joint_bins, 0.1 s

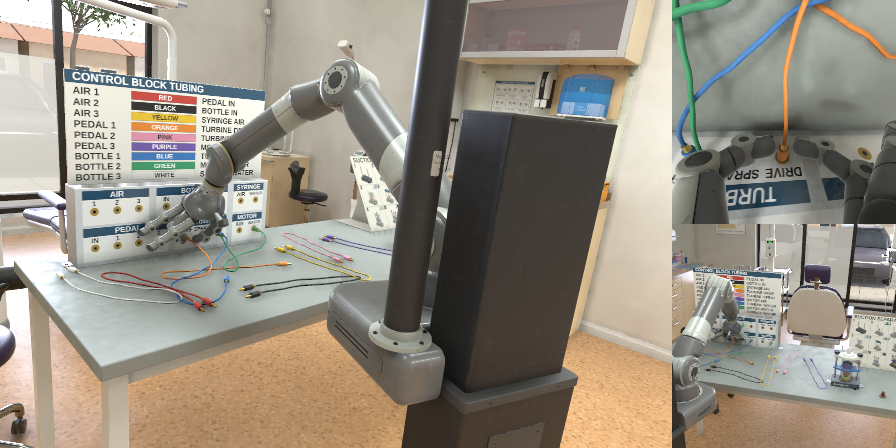R joints -10 45 20 82 -25 34 -85, 747 319 881, 36 25 -90, -37 92 11, 19, tips 0 -22 158, 30 125 157, 0 21 159, -30 125 156. Torso joints 691. Base. Camera -573 540 1283, 87 -44 -24, -43 -90 10

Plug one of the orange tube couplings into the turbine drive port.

128 128 128 128 128 128 128 37 128 128 128 128 128 128 128 127 128 128 128 128 128 128 128 128
